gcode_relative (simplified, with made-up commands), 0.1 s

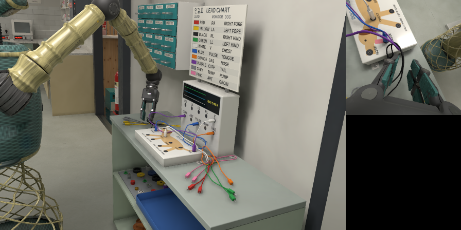R 697 -72 844, -33 -38 -86, -75 66 -1, 32. Base. Camera 55 -1498 1328, 47 84 -29, 88 -47 4

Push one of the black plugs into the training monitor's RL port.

G91 G1 X-0.3 Y0.1 Z-2.4
